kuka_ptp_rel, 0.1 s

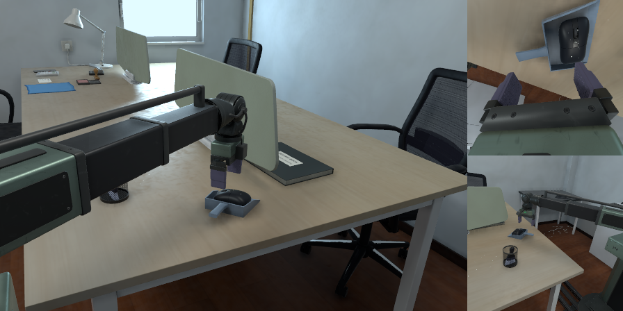R joints 57 167 162 0 -90 -97, 450 -610 869, 0 0 -100, 65 -76 0, 94. Torso joints 582. Base. Camera -364 -197 1295, 82 -43 -37, -45 -89 4

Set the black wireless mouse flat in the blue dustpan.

PTP_REL {A1 -0.04, A2 -6.1, A3 -6.1, A4 0.00, A5 0.01, A6 0.04}
